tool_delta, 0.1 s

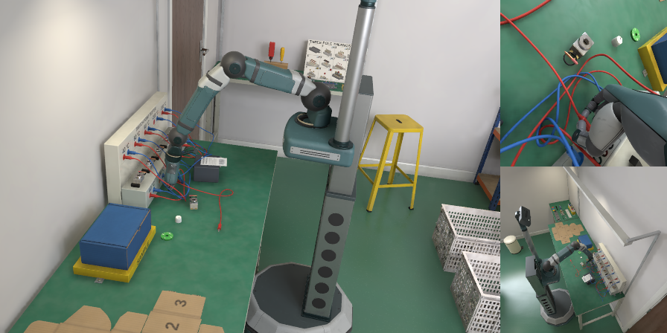R -255 993 1666, -20 79 58, -6 58 -81, 0, tips 18 34 106, 19 55 109, 7 45 63. Base. Camera 1824, 4 47 88, 100 -8 0

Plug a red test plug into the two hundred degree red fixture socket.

R500500500500500500499t501513494i504485490m500500500 B500500500
